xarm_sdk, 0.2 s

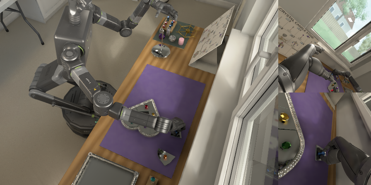R 656 -497 30, 22 -16 -96, 59 80 0, 4, tips 15 34 125, 15 63 126, 6 43 74, -10 40 66, -21 39 60. L 582 121 331, 0 -100 -5, -100 0 -5, 96, tips 15 12 123, 21 -106 124, 4 -106 125, -13 -107 122, -28 -104 102. Base. Camera 468 -1047 1193, -2 57 -82, 100 5 1
right.set_servo_cartesian([655.7, -497.4, 30.1, -179.8, 15.9, 143.5])
right.set_gripper_position(34)
right.move_thumb(14.8, 34.5, 124.8)
right.move_index(15.1, 63.3, 125.9)
right.move_middle(6.3, 43.5, 73.9)
right.move_ring(-9.8, 39.9, 65.9)
right.move_little(-21.5, 38.9, 59.6)
left.set_servo_cartesian([581.7, 121.1, 330.9, -136.3, -85.7, -133.8])
left.set_gripper_position(850)
left.move_thumb(15.0, 12.0, 123.1)
left.move_index(21.1, -105.6, 124.2)
left.move_middle(4.0, -106.2, 125.3)
left.move_ring(-12.6, -106.9, 121.5)
left.move_little(-28.1, -104.4, 102.2)
base.move(0.0, 0.0, 0.0)

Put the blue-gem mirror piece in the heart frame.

right.set_servo_cartesian([655.3, -497.1, 40.4, -179.9, 15.9, 143.0])
right.set_gripper_position(0)
right.move_thumb(15.8, 48.1, 119.8)
right.move_index(17.1, 49.6, 120.8)
right.move_middle(6.3, 43.5, 71.4)
right.move_ring(-9.8, 40.4, 63.4)
right.move_little(-21.0, 38.9, 57.2)
left.set_servo_cartesian([581.8, 121.1, 330.9, -136.0, -85.7, -134.1])
base.move(-0.2, 0.0, 0.0)
